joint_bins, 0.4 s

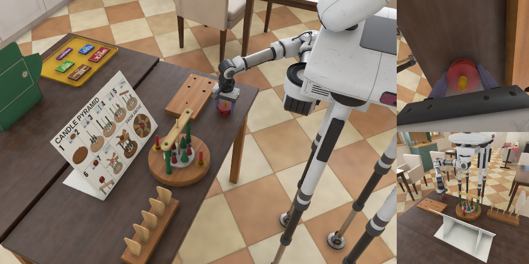R joints 89 91 -104 131 -98 79 -47, 561 -141 18, -1 1 -100, 100 0 -1, 63. Torso joints 595. Base. Camera 185 992 1146, 28 -62 -73, -91 -41 0

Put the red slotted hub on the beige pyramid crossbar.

112 131 149 134 144 142 135 124 135 128 128 128
